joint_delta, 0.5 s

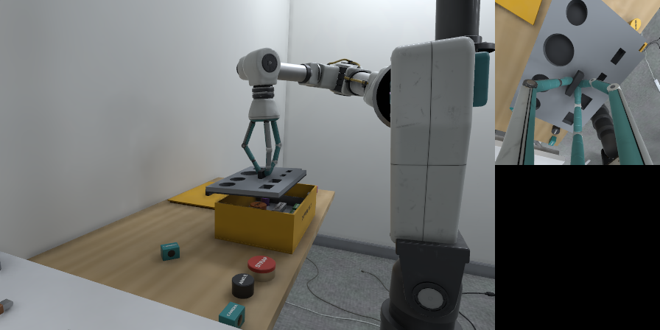R joints 120 64 -105 121 -77 95 53, 388 -241 164, -5 -5 -100, -100 -5 6, 6, tips 0 -17 198, 2 4 199, -5 4 197. Torso joints 285. Base. Camera 79 539 343, 42 -89 -19, -90 -43 2

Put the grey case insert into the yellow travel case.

R499546502539494515498514t500521492i477481487m522486488 B500500500
